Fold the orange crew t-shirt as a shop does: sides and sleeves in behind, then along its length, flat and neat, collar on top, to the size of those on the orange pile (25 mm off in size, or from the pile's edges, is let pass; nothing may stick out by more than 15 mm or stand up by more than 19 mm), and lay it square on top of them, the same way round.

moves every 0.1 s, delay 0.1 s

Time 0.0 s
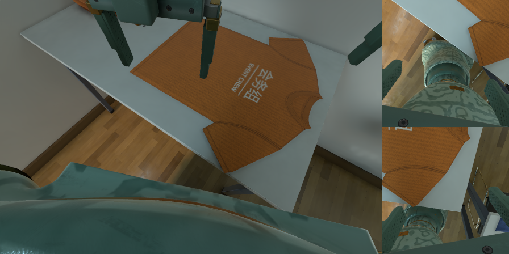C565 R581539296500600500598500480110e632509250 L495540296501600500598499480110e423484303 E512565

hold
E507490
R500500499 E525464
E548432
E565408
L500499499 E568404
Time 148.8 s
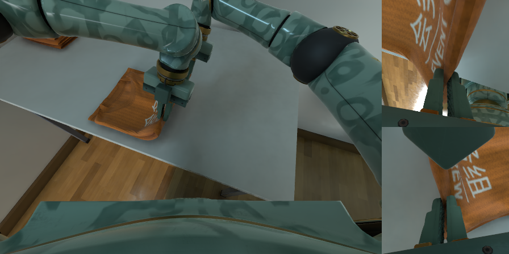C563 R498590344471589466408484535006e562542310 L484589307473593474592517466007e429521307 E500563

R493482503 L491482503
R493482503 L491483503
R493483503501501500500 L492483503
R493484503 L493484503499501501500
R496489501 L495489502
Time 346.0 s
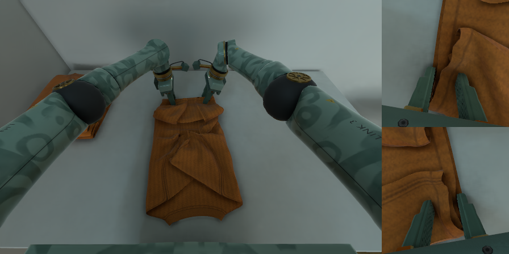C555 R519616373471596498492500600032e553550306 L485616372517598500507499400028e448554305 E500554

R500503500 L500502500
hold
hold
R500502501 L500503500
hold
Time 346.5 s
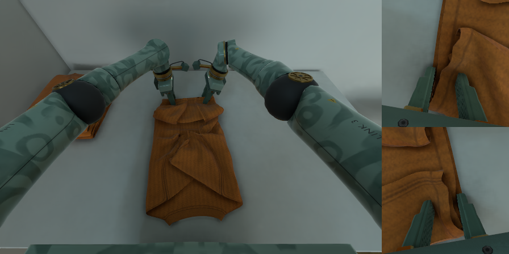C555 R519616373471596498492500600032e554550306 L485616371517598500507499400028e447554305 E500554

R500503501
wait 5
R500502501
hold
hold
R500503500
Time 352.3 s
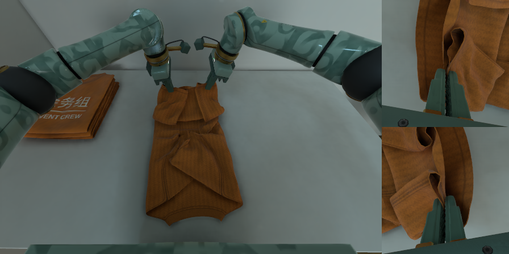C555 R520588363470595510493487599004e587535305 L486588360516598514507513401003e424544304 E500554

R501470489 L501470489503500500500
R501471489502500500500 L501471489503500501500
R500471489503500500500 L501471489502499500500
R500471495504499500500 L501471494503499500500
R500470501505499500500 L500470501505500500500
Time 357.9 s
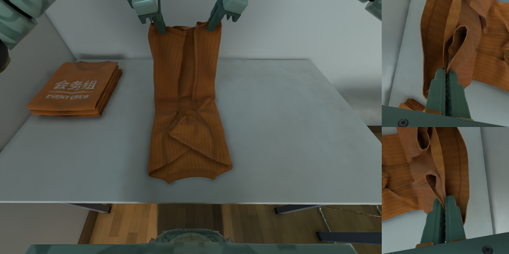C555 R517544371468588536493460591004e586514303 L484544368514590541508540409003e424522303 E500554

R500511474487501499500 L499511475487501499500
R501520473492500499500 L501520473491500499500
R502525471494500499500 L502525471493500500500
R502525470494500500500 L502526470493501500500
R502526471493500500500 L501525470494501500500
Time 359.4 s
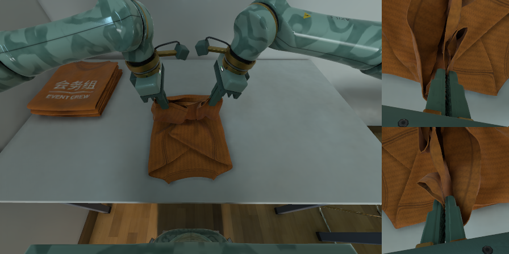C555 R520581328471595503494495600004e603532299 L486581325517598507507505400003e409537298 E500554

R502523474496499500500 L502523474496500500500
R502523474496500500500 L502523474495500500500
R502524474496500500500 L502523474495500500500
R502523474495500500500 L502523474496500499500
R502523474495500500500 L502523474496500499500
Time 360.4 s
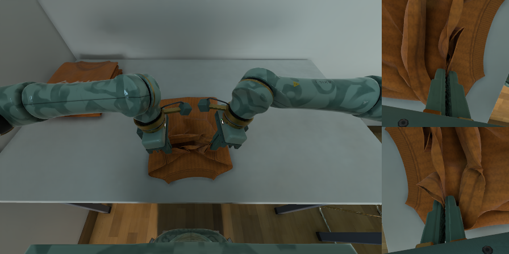C555 R522602306471595492493506600004e609545295 L488602303518598495507494400003e407551295 E500554

L500499500499501500500
hold
hold
L500500499
hold
R500502498499500499500 L500502497500499500500
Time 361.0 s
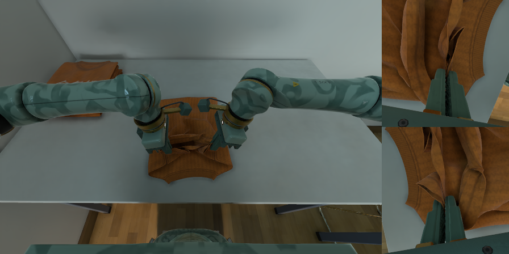C555 R522602306471595492493507600004e608545295 L488602303518598494506493400003e407551295 E500554

R500507494499499499500 L501507493
R500512491499498499500 L501512489499498500500
R501514489499498500500e500504499 L501513487
R501514489 L500513486499499500500
R500513488499499500500 L500513486499499499500
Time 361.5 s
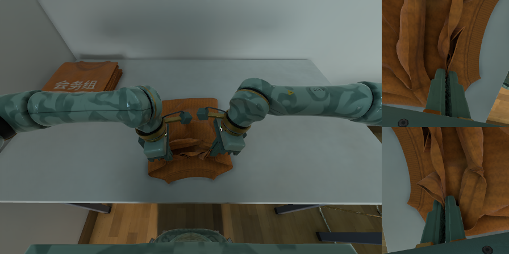C555 R522608302472595490491508599004e608547295 L488607298518598494509492401003e407555294 E500554

R500511490499499500510 L500512488499498499510
R500507494499499500506 L500507494500499500506
R501504498499499500511 L500503498500500500511
R500502499500500500500 L500502500
R500501500500500500508 L500502499500500500515
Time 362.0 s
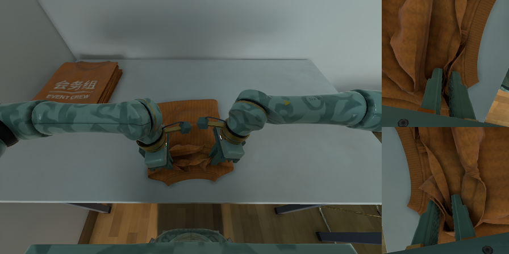C555 R522612300472595488490509599018e608550294 L488611295519598493510491401017e406558293 E500554

R500501499 L500501499
R500501498 L501501498
R500501494 L501501495
R501500492 L501500491
R501500490 L501500490
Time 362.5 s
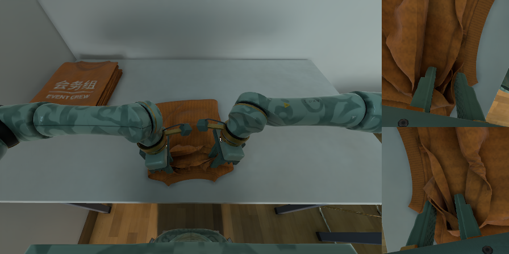C555 R522613298472595488490509599026e609550294 L489612293518598493510492401026e406558293 E500554

R501500490500500500497 L501500490500500500497
R501500489 L501500489499500500500
R501500489499500500497 L501500489499500500496
R501500489 L501500489499500500500
R501500489499500500496 L501500489499500500497
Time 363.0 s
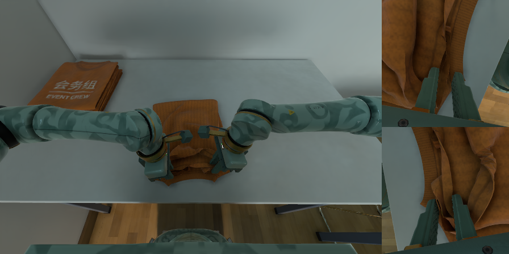C555 R523613292472595488490510599020e610551293 L489612288518598493510491401019e407559293 E500554

R501500488 L501500489
R501495489 L501495489499500500500
R501483492 L500482492
R500473498500500500507 L500473498500500500507
R500472504501500500500 L500472505501500500500
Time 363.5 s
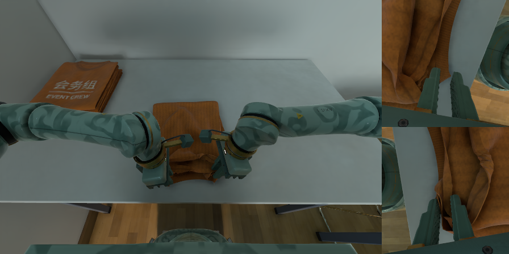C555 R523607288472595487490510599023e611549292 L490606284519598492510490401017e407555295 E500554

R499475510502500500507 L499475509502500500512
R499476512502500500500 L499476512502500501500
R499479510 L499479510502500501500
R500488505501500500500 L500488505
hold
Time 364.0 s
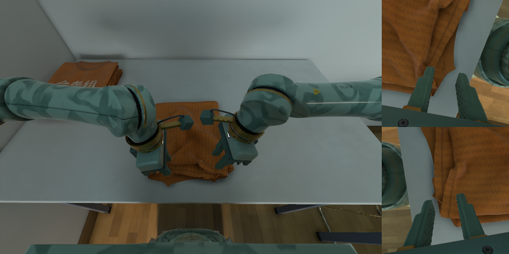C555 R523596293472595490490508599030e611543294 L489596289518598495510493401029e407545297 E500554

hold
L500500500
hold
R501500500500500501503 L499500500500500502504
R503501500501500502500e506498496 L496501501500501507500
R505501500501500503504 L494502502500501512503
R507501500501500504500 L493503502501501514500
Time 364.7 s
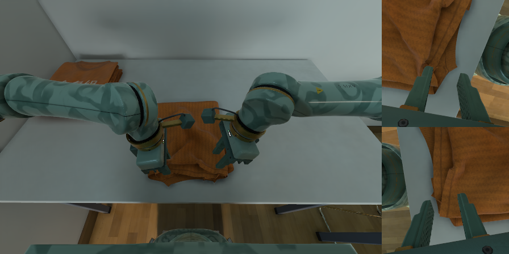C555 R524596293470595491490507599037e613542292 L488596289511599495510493401036e411542299 E500554

R507501500501500505503 L492502502501500514503
R506501499502500505500 L492502502500500514500e521486509
R506501500502500504503 L492502502500501514504e523487508
R506502500501500504500 L493502502501501514500e524486507
R507502500501501504504 L493501502501501514503
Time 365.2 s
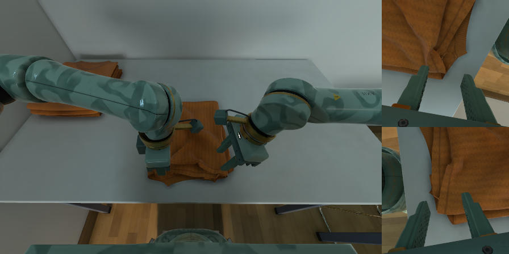C555 R527597293463593493490503599043e620544286 L484597290486599495510496401043e422534303 E500554

R507501499502501504500 L492501502500501515500
R506501500502500504503 L492501502500501515503
R506501500501500504500 L493500502501501514500
R505501500501500504500 L494500502501500512500
R503500499
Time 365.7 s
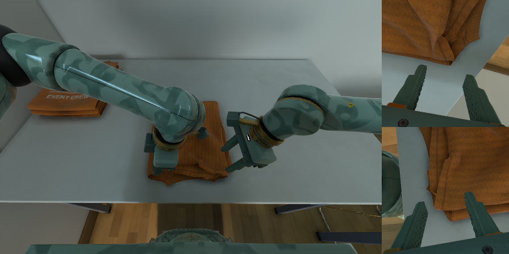C555 R530598294456590495490501600050e626546279 L480598291462592496510500400049e434527306 E500554

L499500500500500502500
hold
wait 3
L500500499
hold
hold
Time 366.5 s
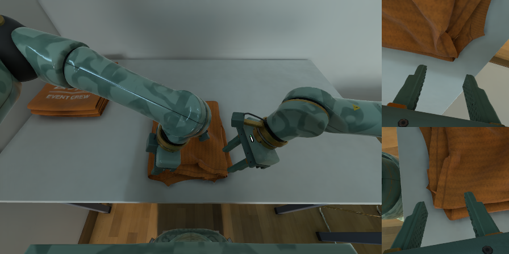C555 R531598294455589496490500599050e626546279 L480599292458591496510500400049e435527306 E500554

R500510499503500501506 L499509497503500500503
R499519498505500501512 L498518496506501500504
R499524497507500501500 L497523495507501501500e505518502
R499522497507500501500 L497522495507500501500
R500519498 L498518497
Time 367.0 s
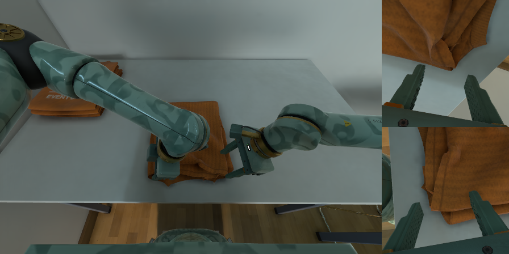C555 R530607293454589503490491599062e627551277 L479607290457590504509509401053e438533307 E500554

R500515499 L499514499
R500513500 L500512499
R500512499 L500512499
R500508499 L500507499
R500503499
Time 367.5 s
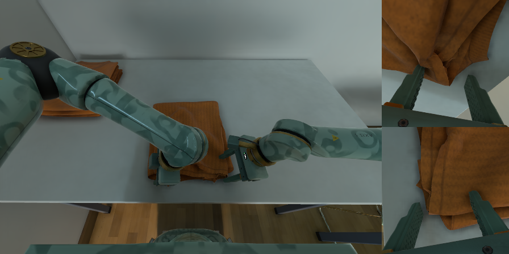C555 R530614293454588504490490599062e626555276 L479614290457590505510510401053e438538307 E500554

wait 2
L500500500
R500501500
R500502500 L500501500
R500502499 L500502499
R500502499 L500502499
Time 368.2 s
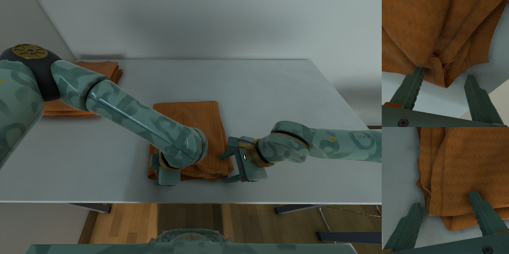C555 R531615293454588504490490599062e626555275 L479614290457590505510510401053e438538307 E500554

R500502499 L500502500
R500502500 L500502500
R500502500 L500502499
R499503500 L500502499
R500503500 L500502500
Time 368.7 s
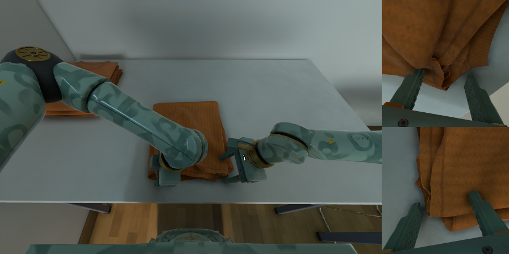C555 R531616293453588504490490599062e626556275 L479615290457590505510510401053e438539307 E500554

R500503499 L500502500
hold
R500502499
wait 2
R500502500500500500491 L500501501500500500493
R500502502 L499501502
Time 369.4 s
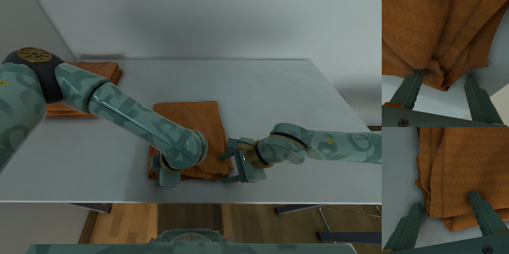C555 R531616293453588505490489599061e626556275 L479616290457590505510511401048e439539307 E500554

R499502505500501499484 L499501503500500500490
R499502505 L499501504
R500502505499500500490 L499502505499500500492
R500502506 L499502505
R500503505499500500490 L499501505499500499492
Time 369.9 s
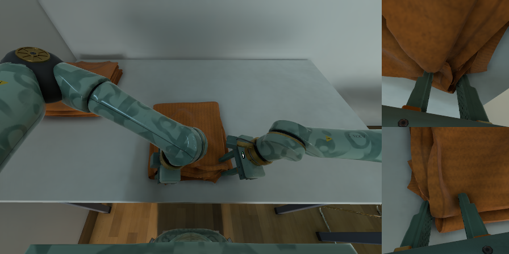C555 R530616296453588505490489599035e626556276 L479616292457590505510510401031e438539307 E500554

R499503505499500499490 L499502505
R499503505499500499492 L499502505500500500493
R499503506 L499502505
R500502506500501500491 L499502505500500500492
R500502506 L498502505
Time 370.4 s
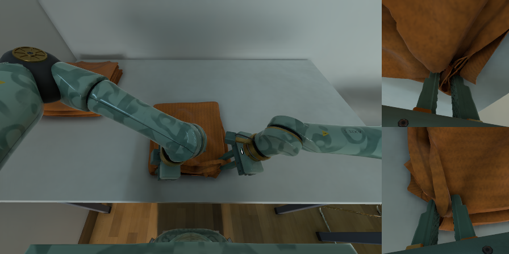C555 R530616298453588505490489599010e625556277 L479615294457590505509511401010e437539307 E500554

R500503505499500499495 L498502505500500500495
R500503503499500499495 L499502503500500500495
R500502502 L499502502
L499501501
hold
L499502501500500500490
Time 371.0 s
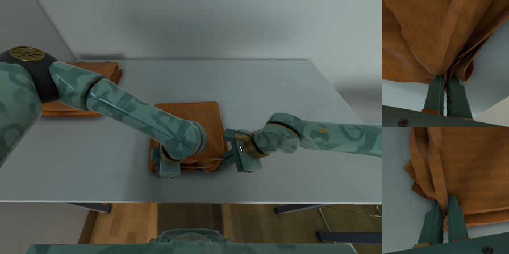C555 R530616299453588505490490599007e624556278 L478615295457590506510511401006e436539307 E500554

hold
hold
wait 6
R500494502500502499500 L499493502500502500500
R500487505501504499500 L499486504500504501500
R500482506 L499481506
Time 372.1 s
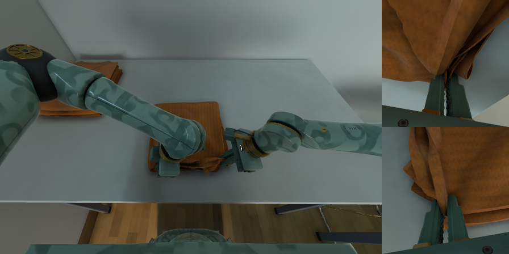C555 R530613300454589507493489599007e624555278 L478612296457590507507511401005e436536307 E500554

R500480506501501500500 L499480506501501500500
R499476512502500500500 L499476512502500500500
R498474518502500500500 L498474519502500501500
R498472522502500500500 L498472523502500501500e492481498
R498472523502500500500 L497472523503500500500
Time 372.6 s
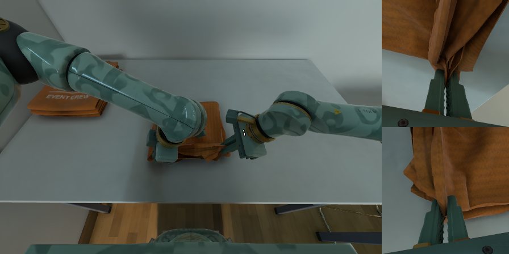C555 R529601307454588510494486599007e624549281 L477600303457590509506513401005e434526306 E500554

R497472523503500500500e495484510 L497472523503500500500
R497473521503500500500 L498474521
R499483513 L499484513501500501500
hold
L500499500
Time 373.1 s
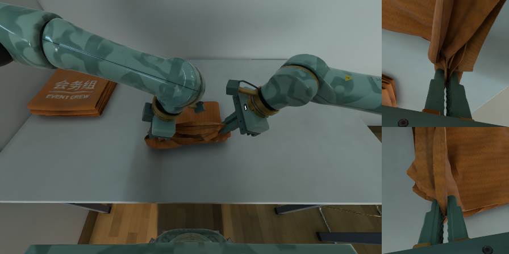C555 R528590315454588512494483598007e622543284 L477590312457589512506516402005e431519304 E500554

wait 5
R500500499
hold
hold
hold
R499490509502500501500 L499491508503500500500
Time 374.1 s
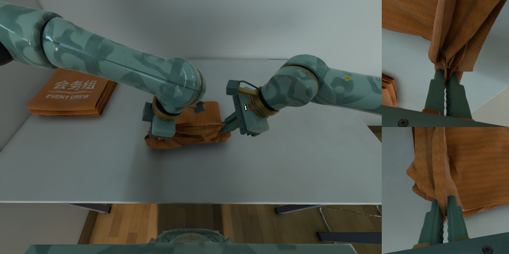C555 R528590315454588512494483598007e622543284 L477589311456589512506516402005e432519304 E500554

R497480518504500501500 L499483517505500500500
R497476522505500500500 L498478522506500500500
R497477521505500500500 L497478523505500500500
R497477522505500501500 L497477523505501500500
R497477523505500501500 L497477522505501500500
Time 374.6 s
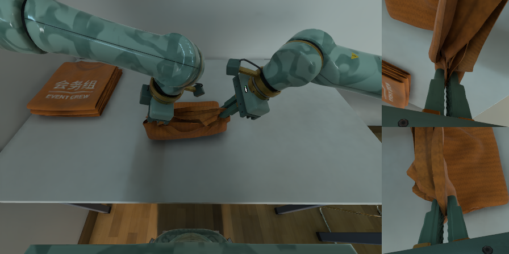C555 R527580326453586519494476597007e619539287 L475579322457588519506524403005e430513302 E500554

R497478522505500500500 L498477522506500500500e498492497
R498478522505500500500 L497478522505500501500e498495498
R498477522505500500500 L497478522505500501500
R497478522505500500500 L497478522505500501500
R497477522505501500500 L498477522506500500500
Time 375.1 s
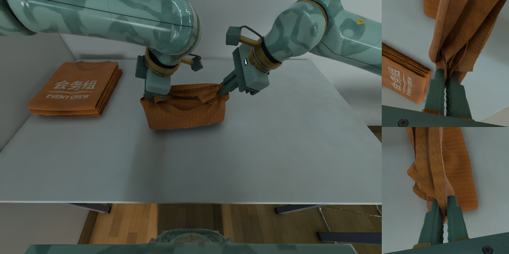C555 R525568338453584525493468595007e615534291 L474568334456586527506532406005e429509301 E500554

R497477522505501501500 L498478522505500500500
R498477522505500501500 L497478522505500500500
R498477522506500500500 L497477522505501501500
R498477522506500500500 L497477522506501501500
R497479520505500500500 L498479520505500500500
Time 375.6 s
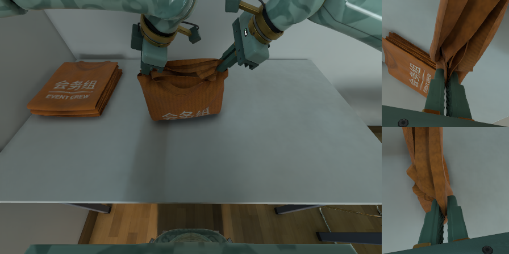C555 R524557349452582533494460591007e610529294 L473556345456583534505540409005e430507300 E500554

R499486513 L499487513503500500500
hold
R500499500
L500499499501500500500
hold
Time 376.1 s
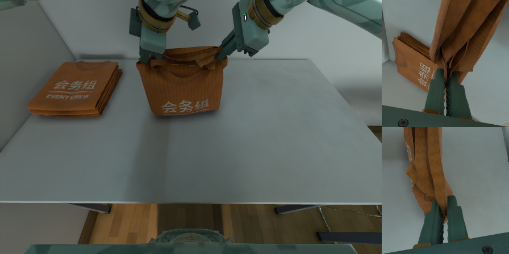C555 R523554353452581534494458591007e608528295 L472553349456582536506542410005e430506300 E500554

hold
hold
hold
hold
hold
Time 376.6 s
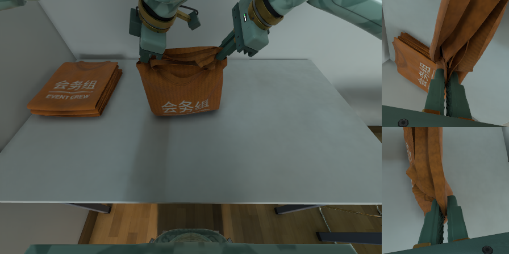C555 R523554353452581534494458591007e608528295 L472553349456582536506543410005e430506300 E500554

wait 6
R501508490499500501500 L500507490499500500500
R502517481498500501500e509505494 L501516480497500500500
R503521476497500500500 L502520475496500500500
R503521476496500500500 L503521476495499500500e499507502
R502523476495500500500 L503522477495499500500
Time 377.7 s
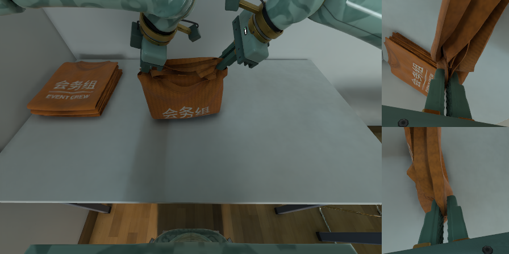C555 R524561346452582532494461592007e613531292 L473560342456584533506539408005e429508301 E500554

R502522478495500500500 L503522477495500500500
R502521477495500499500 L503522476495500500500
R503521476495500499500 L502521476496500500500
R503521476496500500500 L502521477496500500500
R503522477496500500500 L503522477495500499500
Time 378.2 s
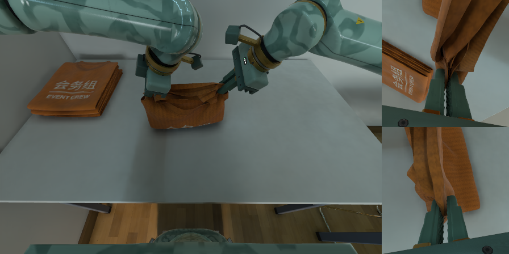C555 R526573334453585525495469595007e617536289 L474572330456586526506532405005e429511302 E500554

R503522477495500500500 L503522477495500499500
R502522477495500500500 L502521477495500500500
R502522477495500500500 L502521477495500500500
R503521477496499499500 L503521477495500500500
R503522477495499499500 L503522477495500499500e502515504
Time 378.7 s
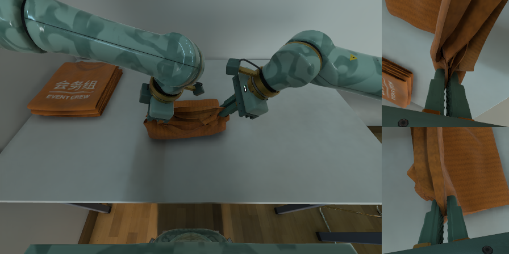C555 R527584322453586518495477597007e621542285 L476583318456588518506523403005e431516303 E500554

R502521477495500500500 L502522477495500499500e502517504
R502521478496500500500 L502522478496500500500e503515504
R502520479497500500500 L502521479497500500500e504515504
R502520480497500500500 L502519480498500500500
R502520480497500500500 L501520480497500500500
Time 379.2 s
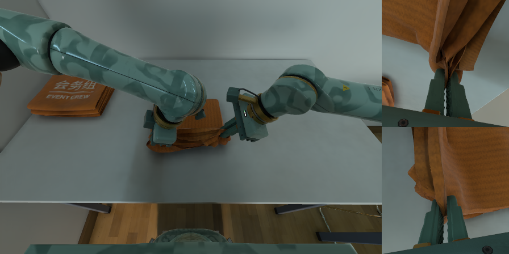C555 R528595311453588512494484598007e623547282 L477595307457589512506517402005e433523305 E500554

R502520480497500500500 L502520480497500500500
R501520480e503506494 L502520480497500499500
R501520480498500499500 L502520480497500499500
R501518481497500499500 L501519481
R501512488 L501512488
